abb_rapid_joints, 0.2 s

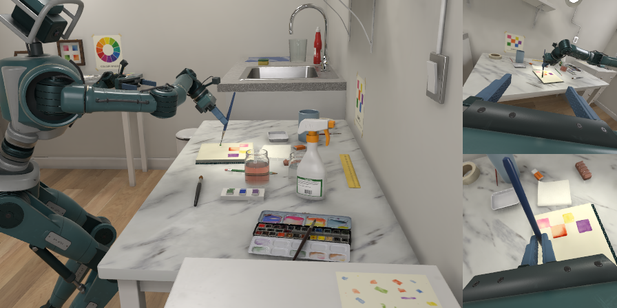R joints 81 9 -79 71 -141 93 84, 637 -69 108, 57 -29 -77, -45 -89 1, 9. L joints -1 46 28 108 -60 69 -54, 438 326 205, 55 -83 -7, -84 -55 1, 110. Torso joints 261. Base. Camera -7 -1590 507, 38 87 -31, 91 -41 -3
T_ROB_R: MoveAbsJ [81.0,9.3,-79.2,71.4,-141.1,93.3,84.0], vmax, fine, tool0;
T_ROB_R: g_MoveTo 9.5;
T_ROB_L: MoveAbsJ [-1.2,45.7,27.8,108.1,-60.0,69.1,-53.6], vmax, fine, tool0;
T_ROB_L: g_MoveTo 110.0;
Set_torso [261.2];
Set_base [0.0,0.0,0.0];

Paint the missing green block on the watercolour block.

T_ROB_R: g_MoveTo 0.0;
Set_base [0.1,0.0,0.0];
